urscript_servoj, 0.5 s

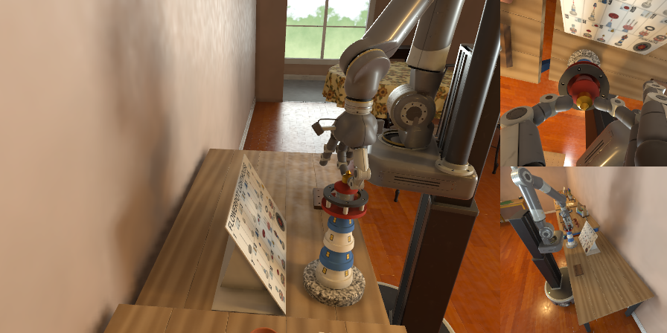R joints -7 -8 57 134 -8 59 107, 193 313 337, 0 0 -100, 43 -90 0, 33, tips 0 -29 157, 30 109 169, 0 27 160, -30 105 172. Torso joints 780. Base. Camera 158 1155 759, 29 -85 -43, -94 -33 1
servoj([-0.1203, -0.1319, 0.9977, 2.3341, -0.1329, 1.0350, 1.8732])
rq_move(200)
set_thumb([0.000, -0.029, 0.157])
set_index([0.030, 0.109, 0.169])
set_middle([0.000, 0.027, 0.160])
set_ring([-0.030, 0.105, 0.172])
set_torso([0.780])
set_base([0.000, 0.000, 0.0000])

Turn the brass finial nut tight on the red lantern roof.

servoj([-0.2599, -0.1038, 0.8715, 2.3311, -0.1733, 1.0286, 0.9500])
set_thumb([0.000, -0.030, 0.158])
set_index([0.030, 0.123, 0.159])
set_ring([-0.030, 0.124, 0.157])
set_base([0.000, 0.000, -0.0001])
